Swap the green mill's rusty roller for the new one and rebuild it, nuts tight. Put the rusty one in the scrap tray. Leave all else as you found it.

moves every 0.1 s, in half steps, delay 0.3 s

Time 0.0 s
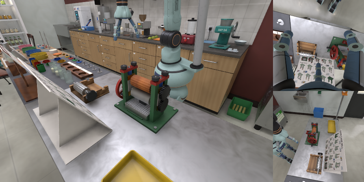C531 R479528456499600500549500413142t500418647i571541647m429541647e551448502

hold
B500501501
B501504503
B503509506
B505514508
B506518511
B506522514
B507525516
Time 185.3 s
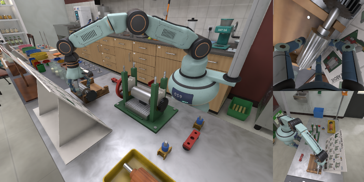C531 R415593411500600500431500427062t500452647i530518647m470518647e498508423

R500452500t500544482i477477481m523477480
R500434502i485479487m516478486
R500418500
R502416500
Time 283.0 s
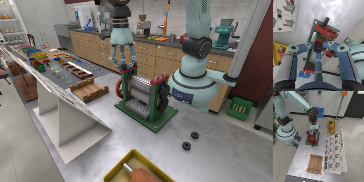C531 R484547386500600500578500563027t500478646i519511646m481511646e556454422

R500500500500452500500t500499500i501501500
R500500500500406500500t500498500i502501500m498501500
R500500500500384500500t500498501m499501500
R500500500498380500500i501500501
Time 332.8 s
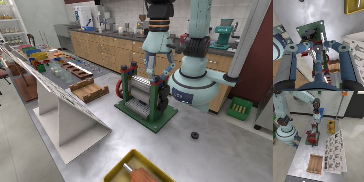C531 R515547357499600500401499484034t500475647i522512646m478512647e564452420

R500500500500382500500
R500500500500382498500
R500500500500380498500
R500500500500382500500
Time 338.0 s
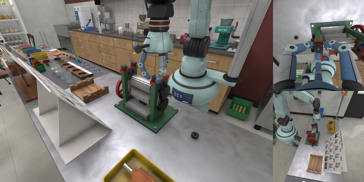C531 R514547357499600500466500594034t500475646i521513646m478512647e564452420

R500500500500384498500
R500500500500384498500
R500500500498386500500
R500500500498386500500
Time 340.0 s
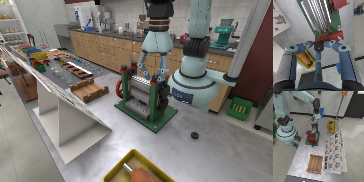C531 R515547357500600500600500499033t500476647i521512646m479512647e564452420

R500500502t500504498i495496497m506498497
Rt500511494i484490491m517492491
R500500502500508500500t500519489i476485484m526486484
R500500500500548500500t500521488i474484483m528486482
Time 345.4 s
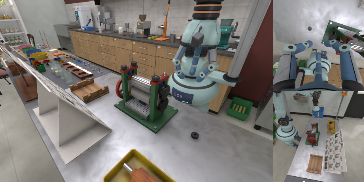C531 R543540342499600500438499578039t500472646i524513647m476514647e569451421

R511608493498396496500
R502616498498396498500
R500616500498396500500
R500608500498404500500
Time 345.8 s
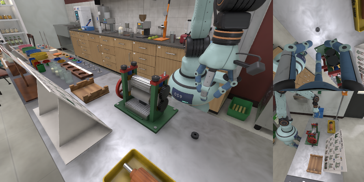C531 R553555337499600501400499509039t500472646i524513647m476514647e568454412

R500586502500426500500
R498556502500450500500
R500526500498474500500
R500508502
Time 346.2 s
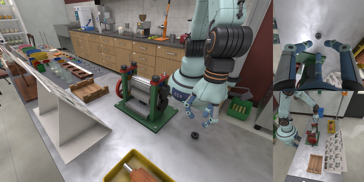C531 R554580336500600500422500437039t500472646i524513647m476514647e565460400

hold
R500500500500500500500
hold
hold
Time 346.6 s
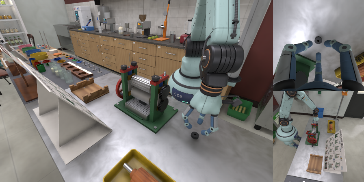C531 R553588336499600500439500421039t500472646i524513647m476514647e564463395

hold
R502516500
R502532500500500498500
R502540500
R502540500t500504500i495498500m504497500
R502536500
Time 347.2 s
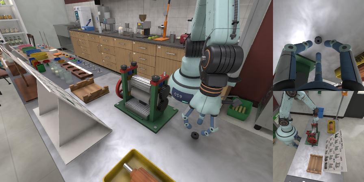C531 R554589336499600500439499420039t500472646i524513647m476514647e564463395

R500528500t500504500i495498500m504498500
R500516500t500504500i496497500m505498500
Rt500504500i496497500m504498500
R500500500t500504500i496497500m504497500
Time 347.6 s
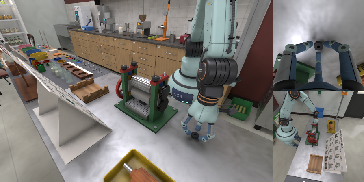C531 R554597336500600500439500420033t500475646i521512647m478512647e563467389

Rt500501500i499499499m501499499
Rt500504498i494496497m506496497
R500496500t500508496i489494494m511494494
R500476500t500511495i486492493m514492493
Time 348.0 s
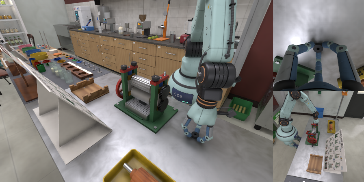C531 R554600336500600500439500420025t500479647i517510647m482511647e562468388

R500456500
R500450500
R500456500
R500474500
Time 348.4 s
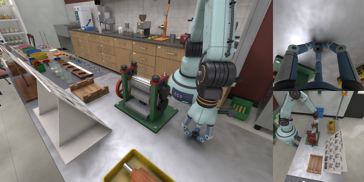C531 R554597336500600500439500420023t500480646i516509646m483510646e563467389

R500490500
hold
hold
hold
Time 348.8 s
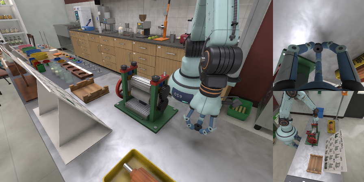C531 R554589337500600500439500420022t500480646i516509646m484510646e564463395

R500478500500480500500
R500452498500456500500
R500424500500434500500
R500402500500414500500
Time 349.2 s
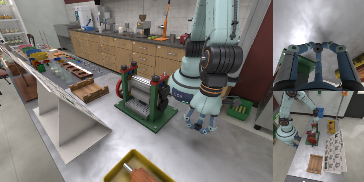C531 R554588337500600500441500419022t500480646i516509646m484510646e564463395

R500394500500404500500
R500390498502400500500
R500390498502400498500
R498392500500400498500m511492494
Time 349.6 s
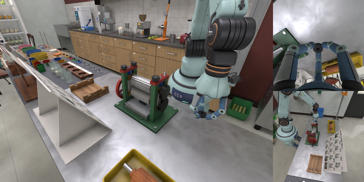C531 R554570337500600499492499400022t500480646i516509646m484510646e566458404

R489406511500400500500
R477426525502402500500
R458454545502402500500
R440476563500400498500
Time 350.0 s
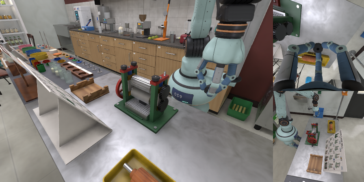C531 R554546337500600499563499422022t500480646i516509646m483510646e569453415

R431492576500400498500
R426498580500400500500
R428500578500404502500i489492494
R433500575502408502500
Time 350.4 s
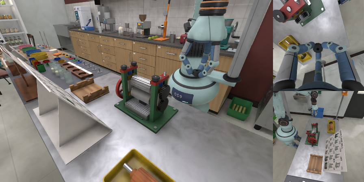C531 R543537348501600500599499486022t500480646i515509646m483509646e570450425

R449500558502428502500
R465500538502452500500
R482502520502476500500
hold
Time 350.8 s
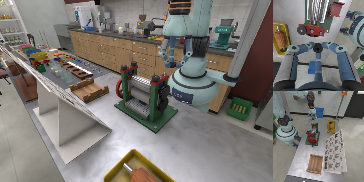C531 R529537365500600500585500552022t500480646i516509646m483509646e573448433

hold
R500500500500500502500
hold
hold
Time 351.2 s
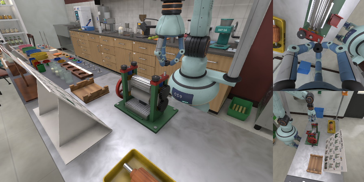C531 R525537368500600500576500565022t500480646i516509646m483509646e575448434

R500514502
R500526504
R500526502
R500522502
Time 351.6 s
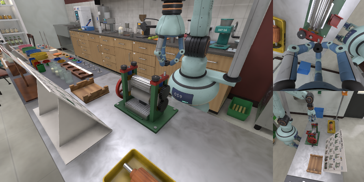C531 R525537368500600500576500565022t500480646i516509646m483509646e575448434

R500514500
R500508500
R500508500
R500508500
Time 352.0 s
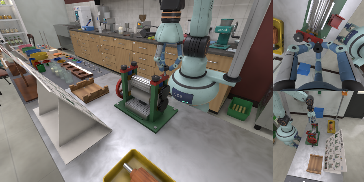C531 R525543369500600500576500565022t500480646i516509646m483509646e574448433

R500506500
hold
hold
R500500500
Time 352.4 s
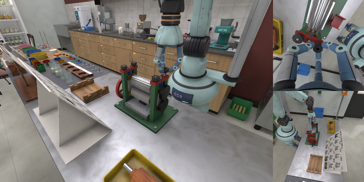C531 R525544369500600500576500565022t500480646i516509646m483509646e573449433

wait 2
R500506500
R500510500
R500510500
R500508500500508500500i489491493
R500504500500550500500
